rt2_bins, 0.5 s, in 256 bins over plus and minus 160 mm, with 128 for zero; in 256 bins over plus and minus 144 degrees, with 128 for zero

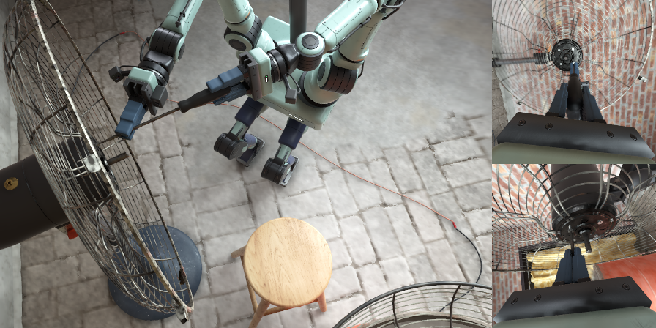R 544 -86 1066, 97 23 -2, -2 1 -100, 5. L 374 21 1070, 85 -53 -2, -12 -23 97, 26. Camera 762 321 1775, -36 -21 -91, -51 86 1

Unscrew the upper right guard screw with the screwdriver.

0 128 128 128 128 128 128 255 128 128 128 128 128 128 151
